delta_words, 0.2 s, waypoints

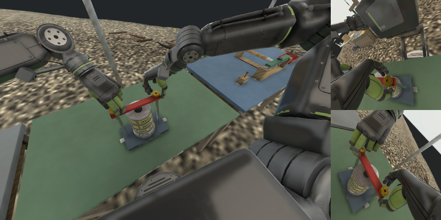R -39 315 334, 0 100 -1, -88 0 48, 43, tips 15 18 124, 24 76 125, 6 77 125, -10 40 60, -22 40 55. L -191 313 246, 0 100 0, -88 0 48, 44, tips 15 -17 124, 24 -77 126, 6 -76 125, -10 -41 61, -21 -39 55. Base. Head -22 52. Camera 1292, 0 79 61, 100 0 0

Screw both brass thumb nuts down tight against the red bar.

R up 1 away 1 ccw 20 open 1t500499500i500500500m501500500r500500503l500500502 L left 1 ccw 20 close 1t500500500i500501500m500500500r500500502l500500503 B500500500 E501500
